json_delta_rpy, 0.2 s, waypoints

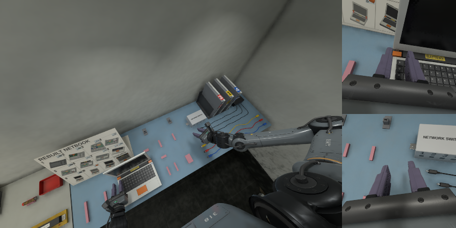R 362 -306 136, 64 21 -74, 31 -95 -1, 38. L 310 291 79, 86 0 -51, -1 -100 0, 29. Base. Camera 217 -29 900, 41 -21 -89, -45 -89 0

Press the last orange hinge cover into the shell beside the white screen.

{"right": {"position": {"x": 0.4, "y": 1.2, "z": 0.0}}, "left": {"position": {"x": -74.4, "y": 6.8, "z": 52.5}, "rotation": {"roll": 0.2, "pitch": 9.4, "yaw": -9.4}, "grip": 0.75}, "base": {"forward": -0.1, "left": 0.5, "turn_left": 0.0}}
